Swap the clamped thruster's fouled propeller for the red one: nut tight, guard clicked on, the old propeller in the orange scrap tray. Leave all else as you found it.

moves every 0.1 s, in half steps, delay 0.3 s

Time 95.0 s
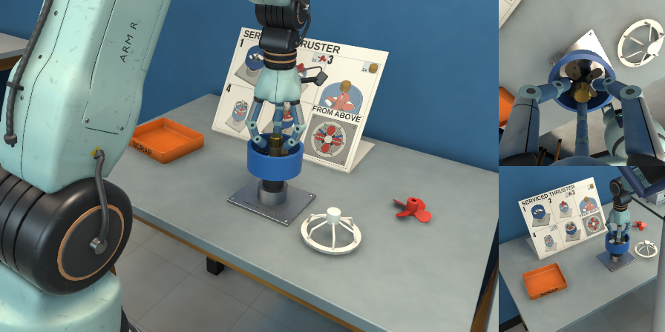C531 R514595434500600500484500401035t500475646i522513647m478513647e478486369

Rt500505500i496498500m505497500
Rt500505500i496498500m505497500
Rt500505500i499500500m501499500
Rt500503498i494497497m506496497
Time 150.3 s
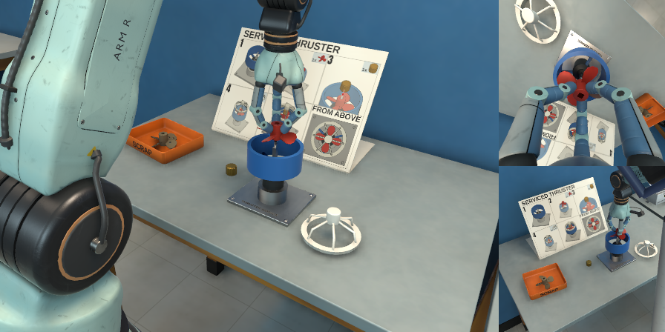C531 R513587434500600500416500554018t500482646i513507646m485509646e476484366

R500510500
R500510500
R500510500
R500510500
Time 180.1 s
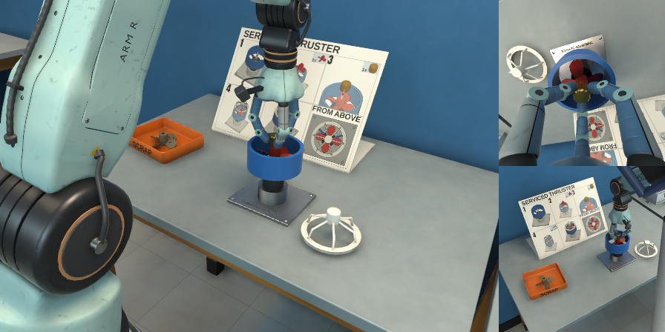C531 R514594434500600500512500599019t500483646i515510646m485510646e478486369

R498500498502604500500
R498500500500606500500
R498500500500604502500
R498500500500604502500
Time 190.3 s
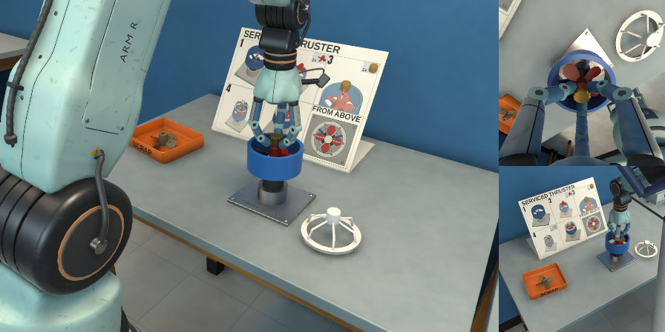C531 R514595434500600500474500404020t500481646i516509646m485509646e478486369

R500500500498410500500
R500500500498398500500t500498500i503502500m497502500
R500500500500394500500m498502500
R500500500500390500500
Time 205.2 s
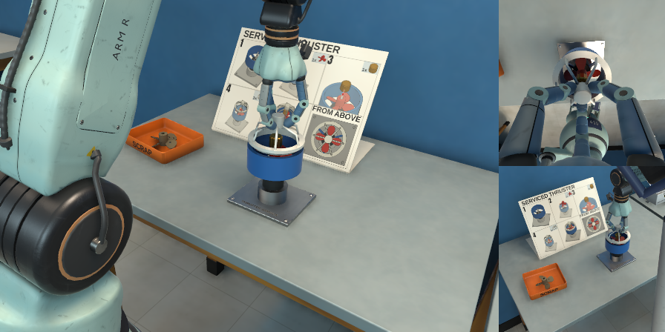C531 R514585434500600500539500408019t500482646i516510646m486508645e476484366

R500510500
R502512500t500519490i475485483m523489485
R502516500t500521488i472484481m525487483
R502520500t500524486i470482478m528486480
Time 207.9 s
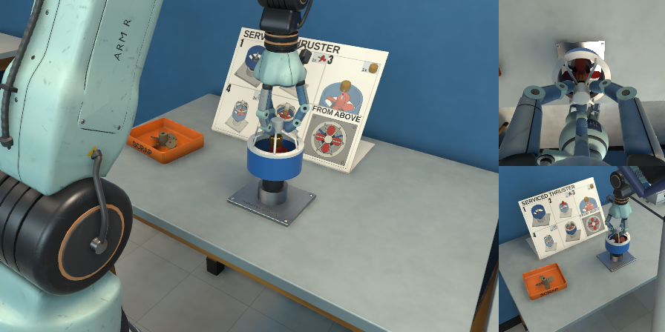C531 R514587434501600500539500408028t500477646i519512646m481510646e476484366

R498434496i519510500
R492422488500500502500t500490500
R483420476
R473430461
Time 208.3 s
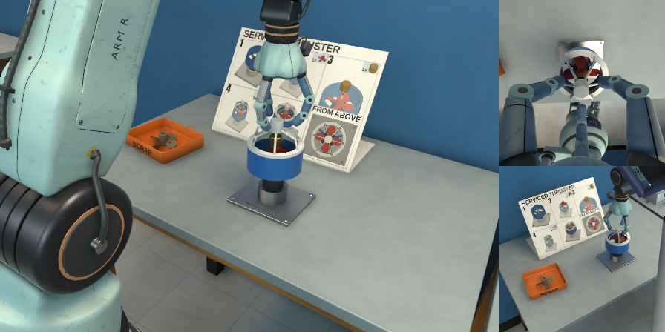C531 R514577434501600500539500408081t500450647i542524647m458524647e474482363

R462446443498500500500
R456464433
R454480431
R460492441
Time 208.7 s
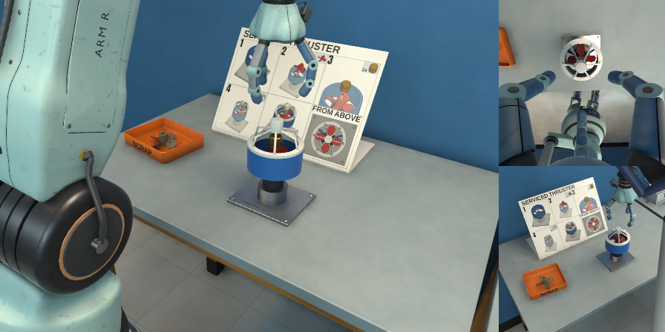C531 R509563427500600501539500408089t500447647i546526646m455526647e467478351

R471498457498500502500
R481502475
R492502490
R500500498
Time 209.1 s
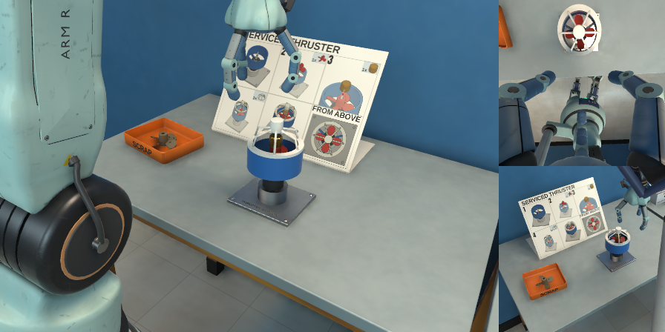C531 R500559413500600500539500408089t500447647i546526646m455526647e460475338

hold
hold
hold
hold
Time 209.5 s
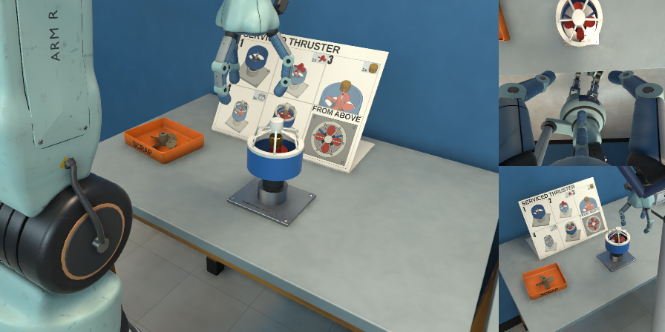C531 R499559411500600500539500408089t500447647i546526646m455526647e460475337

hold
hold
hold
hold
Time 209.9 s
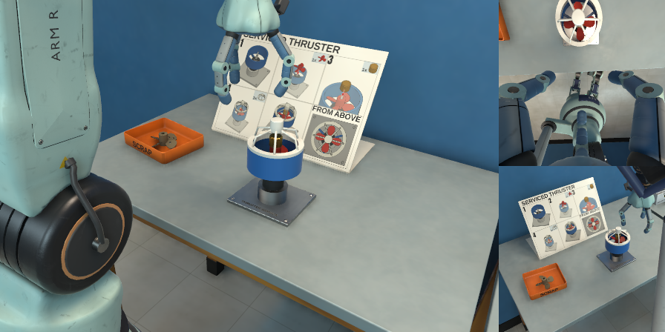C531 R499559411499600499539500408089t500447647i546526646m455526647e460475337

hold
hold
hold
hold
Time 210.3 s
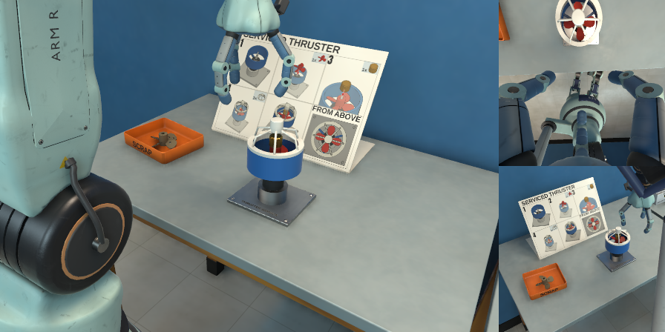C531 R499559411499600499539500408089t500447647i546526646m455526647e460475337

done
